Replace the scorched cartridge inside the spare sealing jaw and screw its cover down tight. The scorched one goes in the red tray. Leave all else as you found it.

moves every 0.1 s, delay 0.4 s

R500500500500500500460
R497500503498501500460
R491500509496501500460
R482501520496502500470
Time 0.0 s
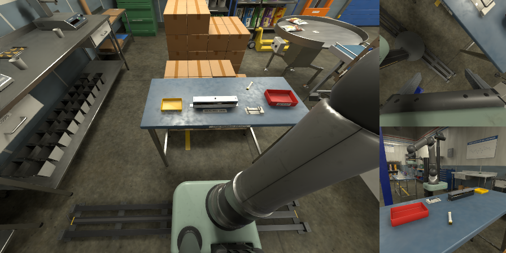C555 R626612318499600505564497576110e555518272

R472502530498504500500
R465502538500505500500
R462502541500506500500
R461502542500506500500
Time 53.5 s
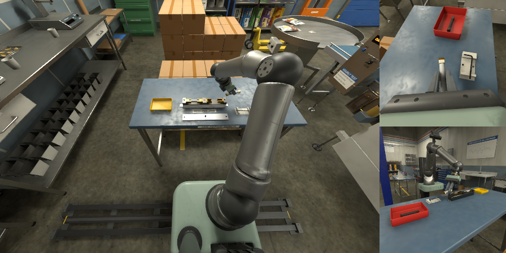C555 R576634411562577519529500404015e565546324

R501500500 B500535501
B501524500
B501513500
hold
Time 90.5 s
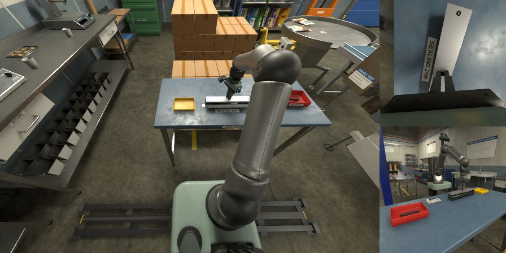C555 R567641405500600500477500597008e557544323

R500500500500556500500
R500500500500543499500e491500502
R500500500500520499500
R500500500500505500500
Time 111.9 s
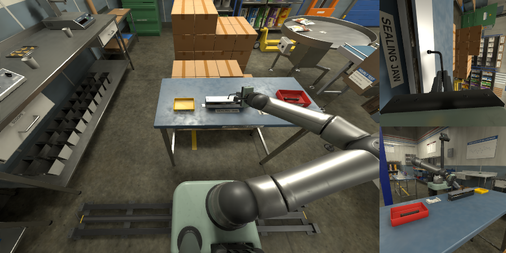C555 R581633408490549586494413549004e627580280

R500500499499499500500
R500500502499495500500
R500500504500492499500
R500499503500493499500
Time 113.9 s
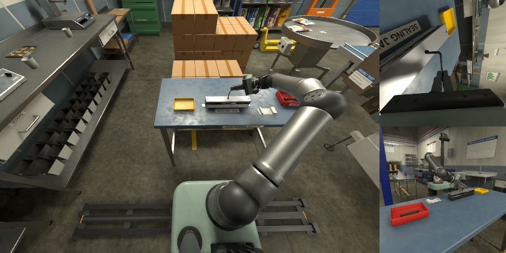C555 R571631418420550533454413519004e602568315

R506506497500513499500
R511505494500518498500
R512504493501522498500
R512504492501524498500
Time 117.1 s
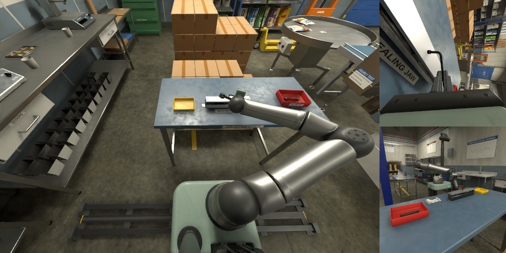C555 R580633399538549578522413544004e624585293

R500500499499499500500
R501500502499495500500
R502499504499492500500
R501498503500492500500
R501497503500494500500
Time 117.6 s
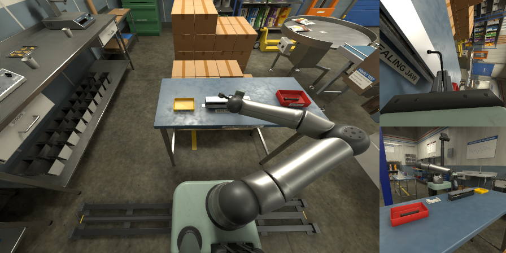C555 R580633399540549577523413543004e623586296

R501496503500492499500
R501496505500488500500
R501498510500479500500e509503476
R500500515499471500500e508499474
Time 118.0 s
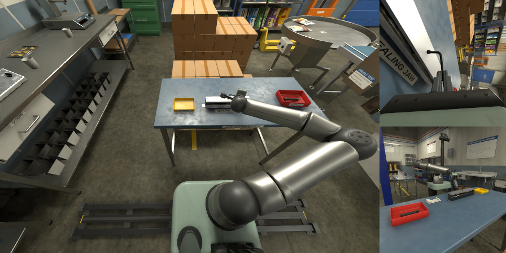C555 R580633401532550580519413546004e625585292

R499500515500469501500
R496500513500470501500e492471492
R495502510500474500500
R496501509500481500500
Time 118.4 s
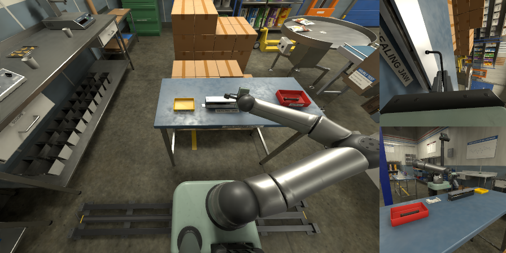C555 R581632403520550584511413549004e627585285

R498499508500486500500
R499496507501488499500
R498495506501487499500e471479521
R497499505500485500500e486496519
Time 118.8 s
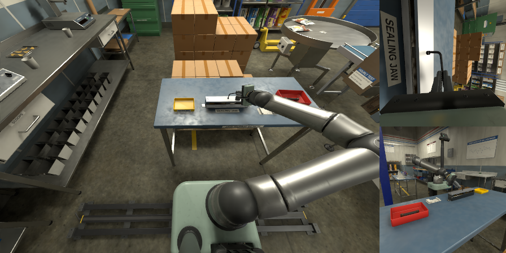C555 R579632410477551583486414549004e624573281

R494501506499482501500
R494502505499484500500
R497505503500492500500
R500505500
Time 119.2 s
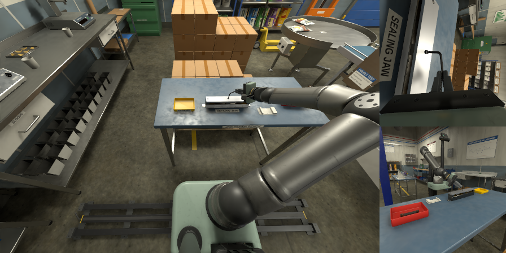C555 R579631413460550577476413544004e604550293

R501504500500501500500
R502504498500506500500
R505503494500513499500
R507503491500516499500
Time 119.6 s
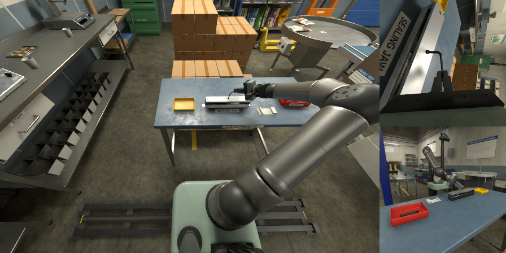C555 R577632415445550567468414539004e601552300

R505503491500516499500
R504505492499515499500
R502506491499513499500e548549468
R501505490499512499500e557576467
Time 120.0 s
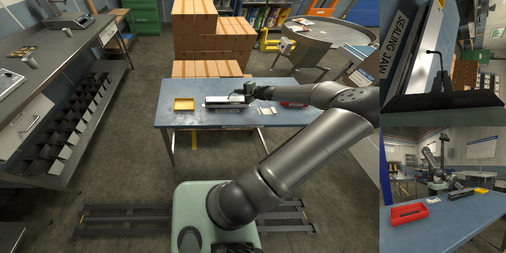C555 R578633414452549572473413541004e603552297

R504499492500513498500e544576475
R503497493500513499500e524554487
R502499494500514500500e514540495
R502500491500519500500
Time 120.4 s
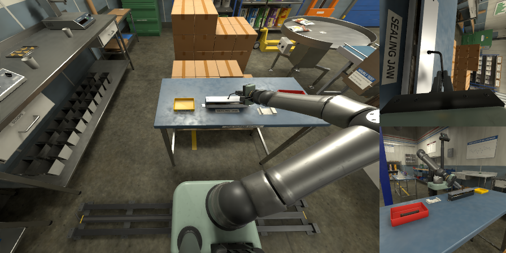C555 R580633411467549580482413546004e617562285

R501500489500523500500
R500499488501524500500e499515515
R498500488500524500500e495509523
R497501488500524500500e491502529
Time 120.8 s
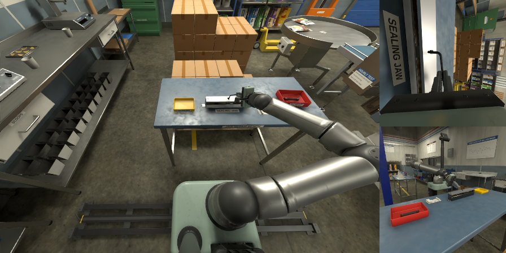C555 R581634407487551585492414550004e630588278

R496501489500522499500e488497532
R496500492500518499500
R497501495499512500500
R499501497499506500500
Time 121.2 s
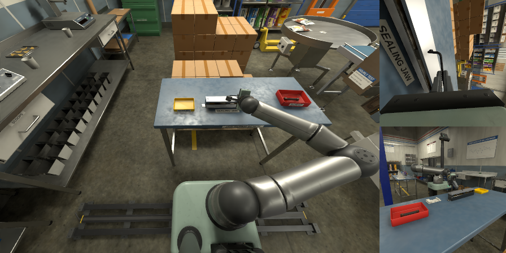C555 R581633402517550585510413549004e630596284

hold
hold
hold
hold
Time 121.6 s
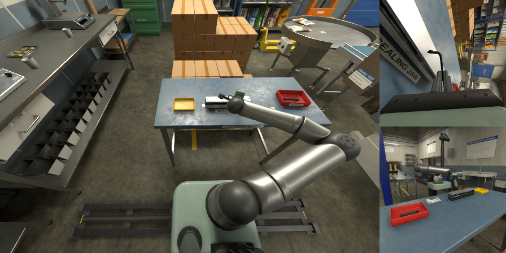C555 R579633398539550577523413544004e626595295

hold
R500501501
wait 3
R499497500
R500494501500499500500
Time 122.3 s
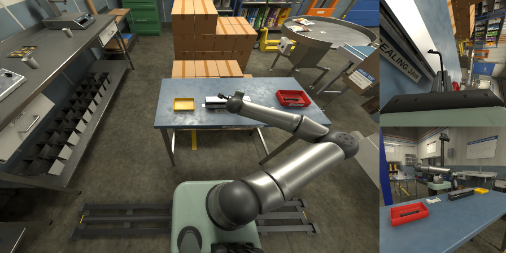C555 R579633398541550576523413544004e625595296

R502493506500494500500
R505494511500487500500
R505496513500480500500e512505472
R503498513500475500500e513507468
R501500513500472501500e510503470
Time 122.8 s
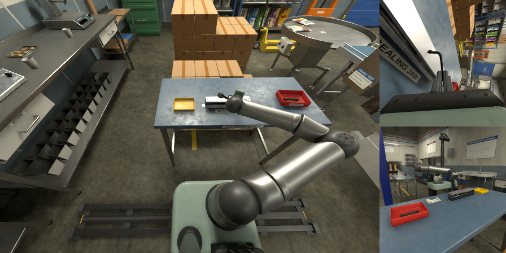C555 R579633398540550577523413544004e625594296

R499500513500472501500e505493477
R498500513500472500500e499479486
R497501512500473500500e491461496
R497499509500479501500e486455502
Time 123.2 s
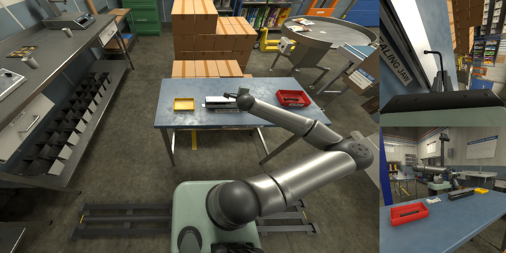C555 R581631403522550584512414549004e629595286

R498498506501485501500e489471505
R499498506501489500500e500503504
R499499506500490500500e511535502
R496500505500487500500e513554506
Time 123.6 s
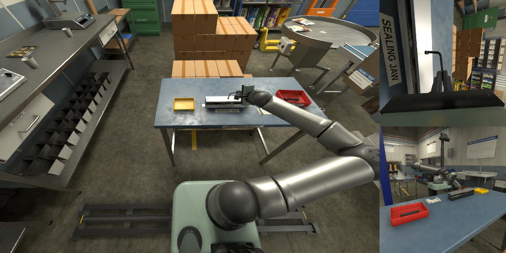C555 R580631409481551584489414550004e629585279

R495501506500482500500
R494501507500479500500
R495501505501485500500
R497501502501493500500
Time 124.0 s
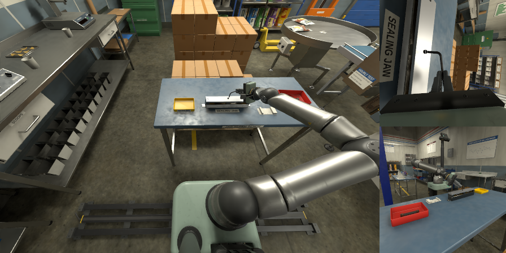C555 R579630412465550579480413546004e628585281

R499500500
hold
hold
hold
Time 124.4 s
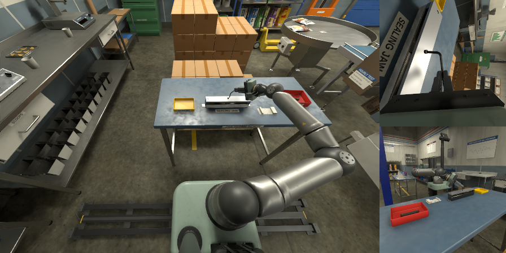C555 R577631415446550568469413539004e630609287

hold
hold
hold
hold
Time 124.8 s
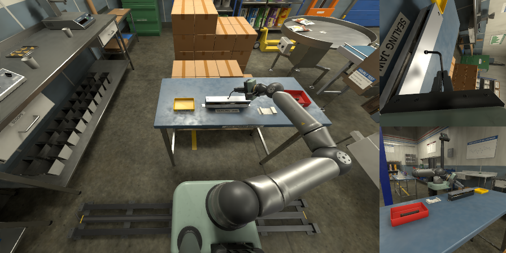C555 R577631415445550567468413538004e630610288

R500500500500502499500
R500500500501504498500
R501499500502507497500
R501499500503509497500
R501499499502508497500
R501500499501505498500
hold
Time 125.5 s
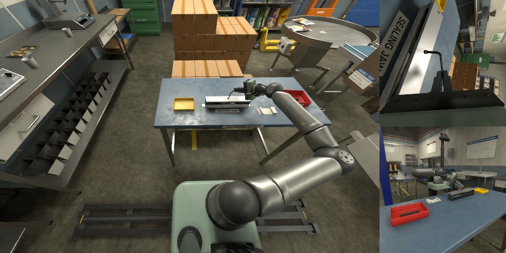C555 R577631415448550569468413539004e630608287

hold
R500499500
hold
hold
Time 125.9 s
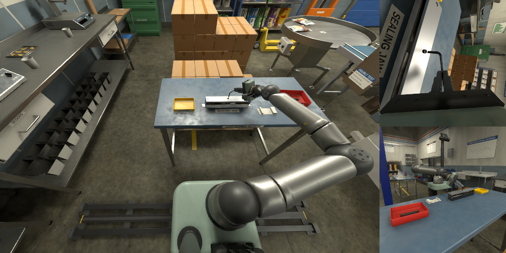C555 R577630415458550576469414540004e630597284

hold
hold
hold
hold
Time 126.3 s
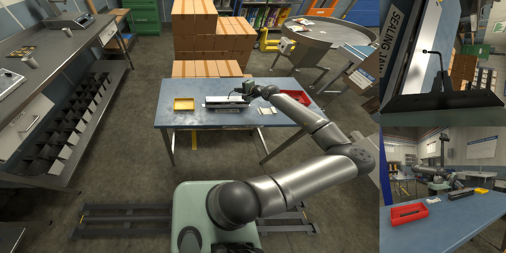C555 R577630415458550576469414540004e630597284

R500501500
R500503500
R500504500
R500505500
R500505500
R500504500
hold
R500503501
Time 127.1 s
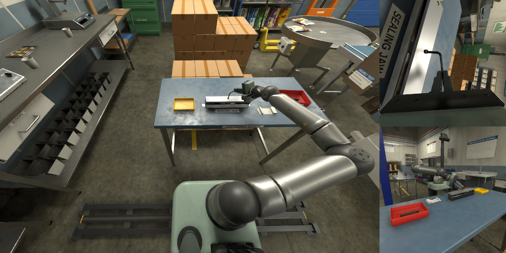C555 R577631415458550576469414539004e630597284

hold
hold
hold
hold
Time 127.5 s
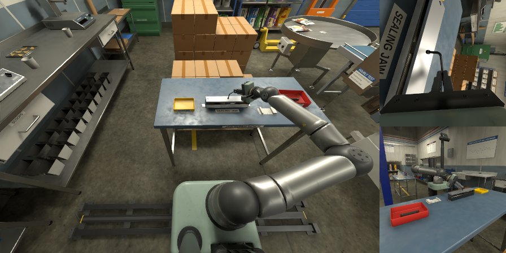C555 R577633414458550576469414540004e630598284

hold
R501501500500502500500
R502502499500504500500
R503502497501508499500
R504502496500511499500e488449498
R505501494499511499500e486451498
R504503491498511499500e495481495
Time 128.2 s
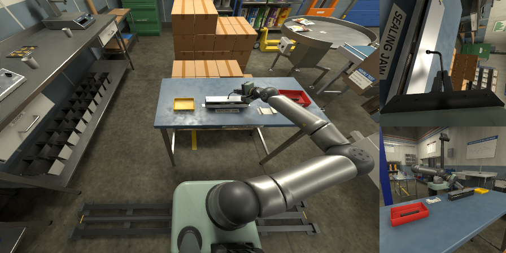C555 R578633414459550577470413540004e630598284

R504503489498513500500e509518490
R504503488499515501500e513533490
R504502487499517501500e509529494
R504502486498519501500e504522501
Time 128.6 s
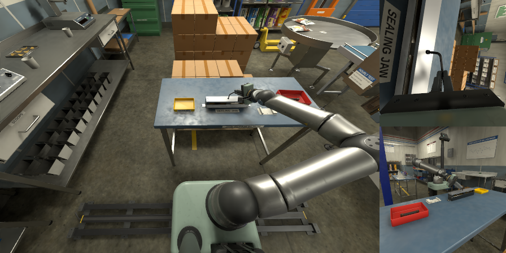C555 R579633413469549582475413543004e627581283

R503502486498520501500e501514506
R502502485498520501500e499508509
R501501485498520501500e496503514
R500501485498519500500e494498517
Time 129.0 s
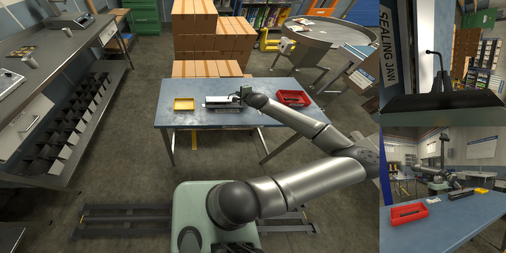C555 R580633410492548587487413547004e631593281

R498501485499520500500e492498522
R497501484499520501500
R496501485498520502500
R495501485498519502500
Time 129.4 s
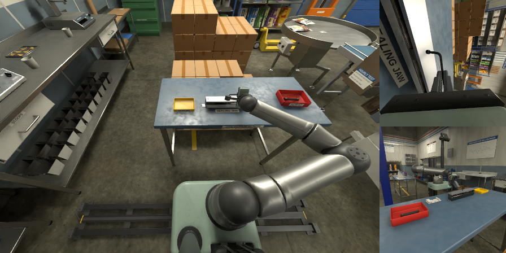C555 R581633405518548586502413549004e630598285

R495501487499516501500
R495501489499511501500e491501517
R495501491499506502500
hold
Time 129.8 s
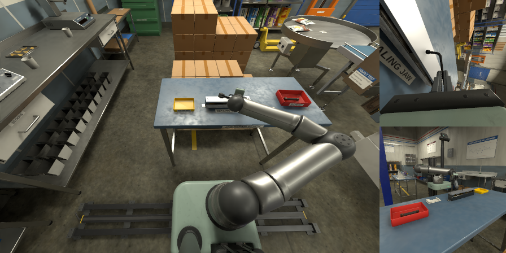C555 R581633402539548578514413547004e625597296

hold
hold
hold
Re498495501
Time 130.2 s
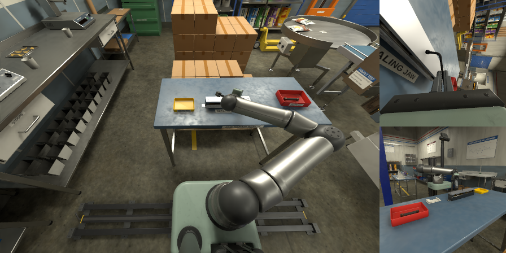C555 R580633400551548571521413543004e622597303

Re495480500
Re492466499
Re488459499
Re486459499
Re484459498
Re481460499
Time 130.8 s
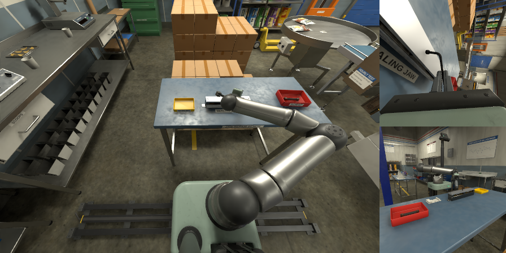C555 R580633400551548571521412543004e621592303

Re479462499
Re477463499
Re475465499
Re473467499
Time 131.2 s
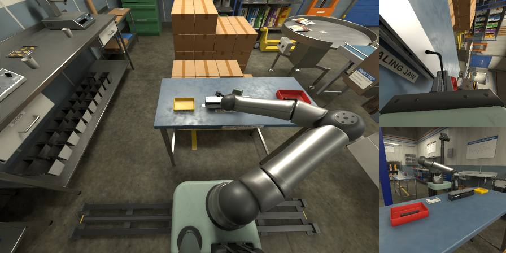C555 R580633400552548571521413543004e615575303

Re472468498
Re471470499
R496500494498500501500e475476499
R496500495498500500500e482484499
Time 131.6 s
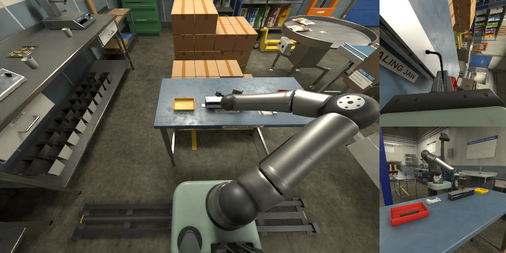C555 R580633400552548571521413543004e605560303

R496499496498500499500e488491500
R497498498498499498500e492494501
R497498500498498497500e495496501
R498498501498497497500
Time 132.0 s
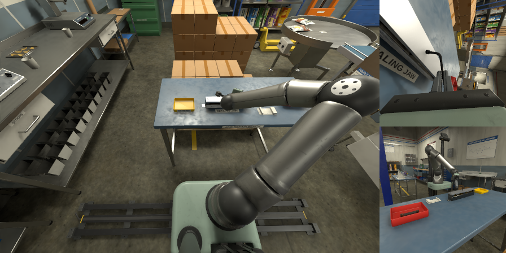C555 R580633400552548571521413544004e594548303

R499498502498497497500
R499497502499497498500
R499496502500497500500
R499495501
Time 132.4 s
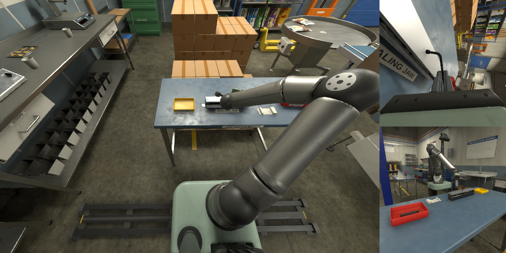C555 R580633400553548570517413546004e591546304

R500491502500496500500
R501485504500491500500
R502482505498485501500
R503484505496477503500e510488462
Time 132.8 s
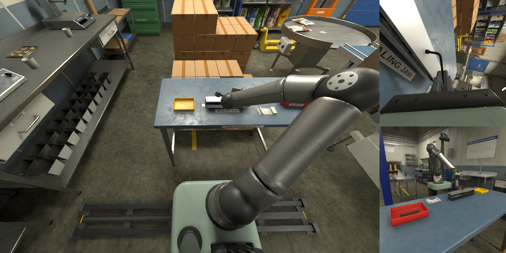C555 R580632401551548571513414549004e590544303

R505489502493471504500e512491460
R506496498490468504500
R505501497488467504500
R505502495487467502500
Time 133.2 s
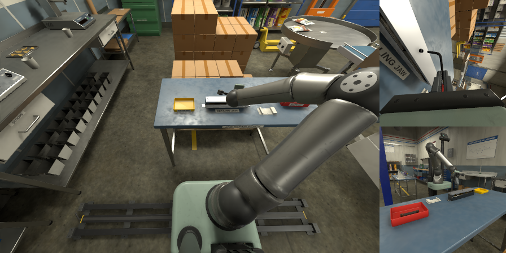C555 R580627402543548576508414550004e590540295

R506500494487467500500
R507499493487466498500
R510502491486463496500
R511504489485461493500
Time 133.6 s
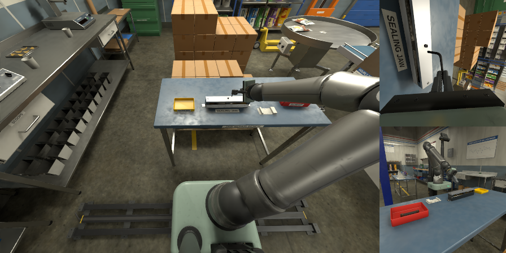C555 R582623403505560580488421560004e591535283

R513503488486461490500
R515502488488461488500
R516502489491461486500
R516502491493461485500
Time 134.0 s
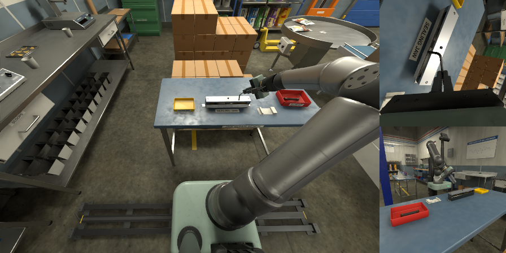C555 R586623400469574559454434559004e585534291

R517501492496460484500
R519503493499461484500
R521506494502462483500
R524510496506463482500
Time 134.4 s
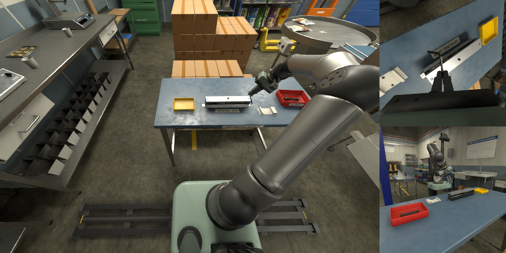C555 R593624394460590515413457525004e589544303

R526514497510464482500
R528518497514465484500
R528519498517465487500e513489472
R526519499520465492500e524496466
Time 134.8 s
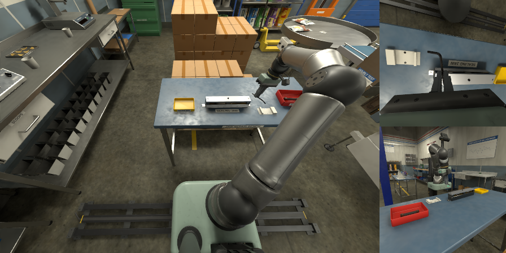C555 R601625391478598496405478477004e587547309

R523519500522465497500e536506462
R521519499522465503500e552524459
R519518498521466508500e565546456
R516514498518471509500
